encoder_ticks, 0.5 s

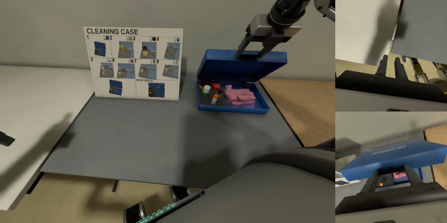R joints 91 91 -68 113 -101 93 -133, 395 -473 1004, 38 -20 -90, -47 -88 0, 70. L joints 96 67 -87 111 95 -96 16, 402 303 922, 0 0 -100, -47 -88 0, 20. Torso joints 329. Base. Head -23 50. Camera 111 -30 1198, 59 -25 -77, -39 -92 0
3078,3087,1269,3336,902,3111,539,70,3136,2811,1053,3310,3130,951,2230,20,329,0,0,2048,1785,2616

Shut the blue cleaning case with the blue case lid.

3029,3238,1157,3550,900,3000,639,67,3137,2810,1053,3309,3130,950,2230,20,329,0,0,2048,1786,2616
